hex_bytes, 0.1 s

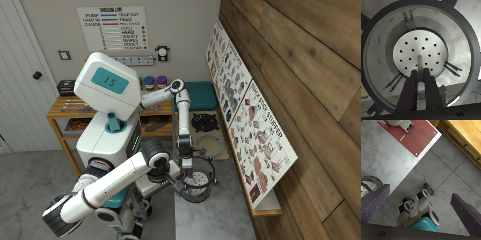R -67 702 378, 0 100 0, -81 0 -58, 128. L 47 1006 708, 12 99 0, -1 0 -100, 13. Base. Camera 1997, 0 66 75, 100 1 0

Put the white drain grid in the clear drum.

80080080080080080000082E8008097FF78E800FF2800800800
